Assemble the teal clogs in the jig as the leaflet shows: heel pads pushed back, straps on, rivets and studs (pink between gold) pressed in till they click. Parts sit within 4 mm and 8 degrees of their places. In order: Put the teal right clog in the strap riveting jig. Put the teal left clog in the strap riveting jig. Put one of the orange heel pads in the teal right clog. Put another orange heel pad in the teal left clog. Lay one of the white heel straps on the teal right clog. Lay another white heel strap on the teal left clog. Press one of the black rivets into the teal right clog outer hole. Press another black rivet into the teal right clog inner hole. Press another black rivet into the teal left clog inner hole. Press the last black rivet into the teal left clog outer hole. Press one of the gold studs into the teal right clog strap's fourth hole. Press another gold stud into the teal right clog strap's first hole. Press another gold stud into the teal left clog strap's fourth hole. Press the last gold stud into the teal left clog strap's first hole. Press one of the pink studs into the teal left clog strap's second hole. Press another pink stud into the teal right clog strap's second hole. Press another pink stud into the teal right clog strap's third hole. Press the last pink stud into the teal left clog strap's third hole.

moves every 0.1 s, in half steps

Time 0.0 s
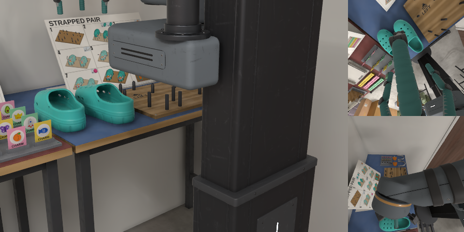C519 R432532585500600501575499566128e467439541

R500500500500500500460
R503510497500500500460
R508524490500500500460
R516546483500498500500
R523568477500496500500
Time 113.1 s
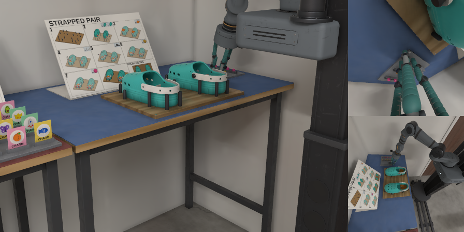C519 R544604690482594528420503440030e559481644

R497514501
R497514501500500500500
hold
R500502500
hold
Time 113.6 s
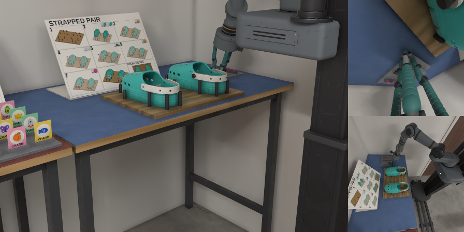C519 R544606690482594528420503440029e558483645

hold
R499500502500500500485
hold
hold
hold
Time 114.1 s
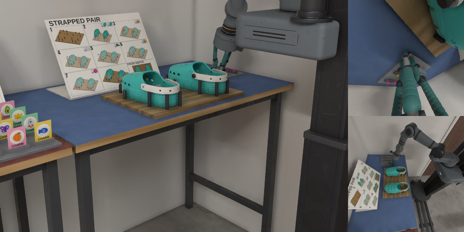C519 R544606690482594528420503440019e558483645

R500500500
hold
R500490500500500500494
R500470500
R500458500503488497500
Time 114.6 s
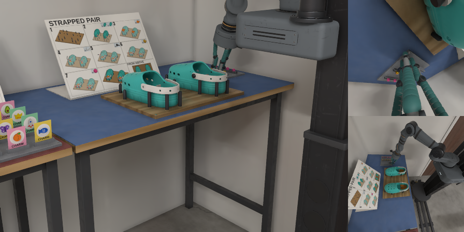C519 R544602690483594528421504439018e559480644

R504458500509466493500
R506468502514444488500
R506480502518430484500
R505486504521426481500
R505488504523424481500
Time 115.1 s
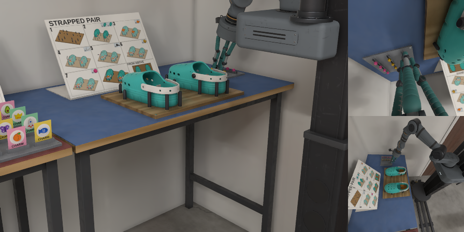C519 R545595691478592532469524408018e560475640

R504490506524426480500
R502490510524426480500
R502492512524426478500
R501492513524426478500
R499492513526428478500
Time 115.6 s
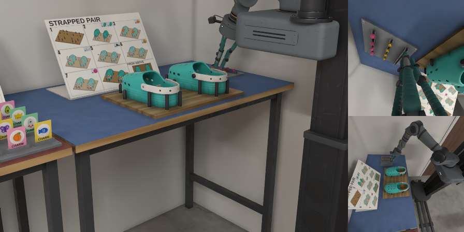C519 R546593694473590535540543419018e562477636

R496494514529428477500
R496496514530428476500
R496496514530428476500
R496496516530430476500e502516490
R496496516530430474500
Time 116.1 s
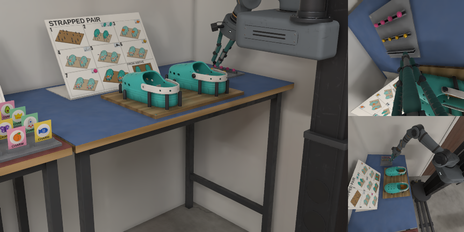C519 R545591697468586539587543476018e562482632

R494496515533430473500
R491498511532430474500
R491498511533430473500
R492500514534432471500
R493504512532440474500
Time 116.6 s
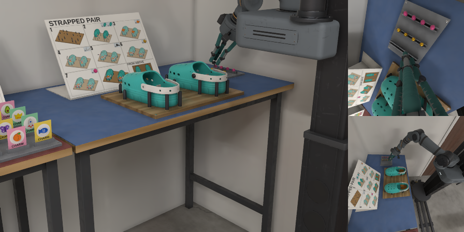C519 R542591701463583542588516545018e561489628

R495506507526450478500
R497508503519466486500
R499512502509484493500
R500512500
hold
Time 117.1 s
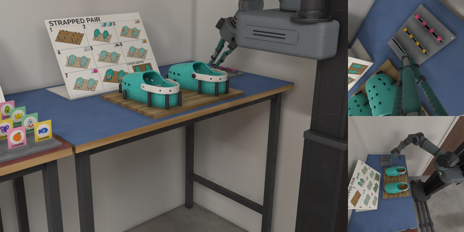C519 R542594702461581544577502564018e561495626

R500500500500500500500
hold
hold
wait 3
R500508500492506499500
R499518502486510496500
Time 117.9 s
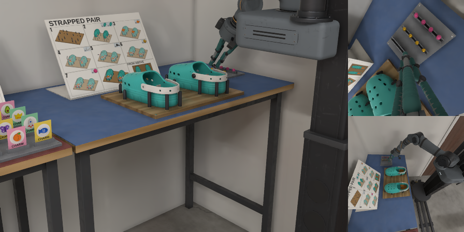C519 R542595702463583542579504562018e561494627

R498524504491508496500
R499522502
R501516498
R501512498500500500500
R500508500
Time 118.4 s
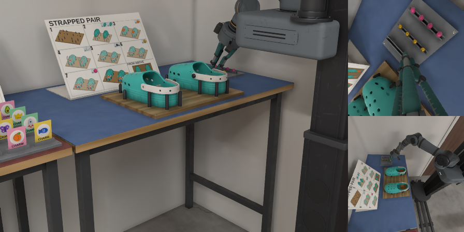C519 R542599702465585540580505559018e560497630

hold
hold
R498504499499500502510
R498504499499500502508
hold
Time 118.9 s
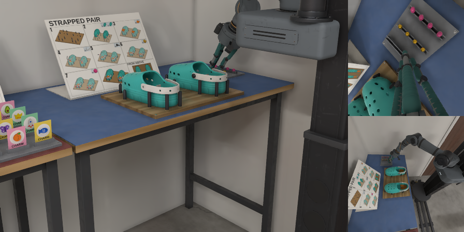C519 R542600702465584540580505559026e561497630

hold
R500496500
R500486500
R500474500
R500474500
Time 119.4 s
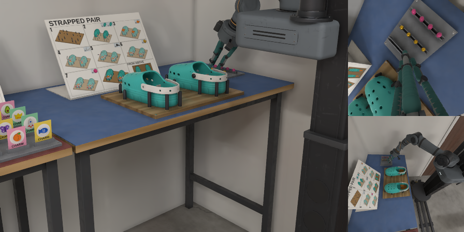C519 R542596702465584540580505559027e560495629

R502482501
R500492500
hold
hold
hold
R503500497507486494505
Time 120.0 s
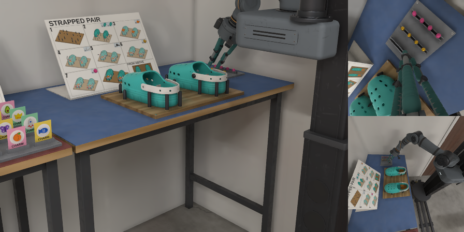C519 R542595702465584540580505559027e560493629

R506498492514470486500
R506498485523456481500
R507498483527446477500
R508498486526452478500
R506498490520464484500
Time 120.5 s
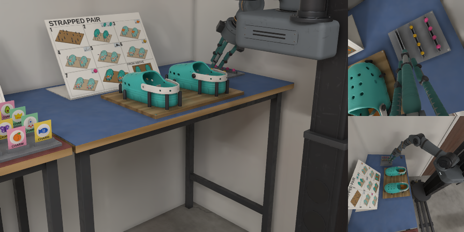C519 R544594699463582543550479584032e561496623

R505500493511476489500
R502502494507486494500
hold
R501500498
hold
